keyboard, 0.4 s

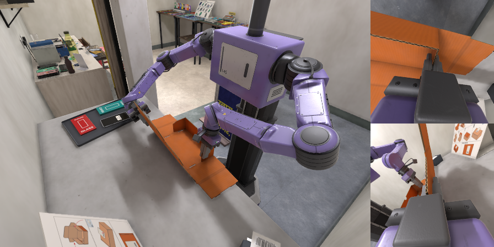R -170 517 654, 56 -1 -83, -78 34 -53, 6. L 83 618 549, -13 99 -10, 59 0 -81, 6. Base. Camera 1465, 0 63 78, 100 0 0

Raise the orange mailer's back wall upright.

R> d28 r2 w20 k3 j5 x6 L> x6
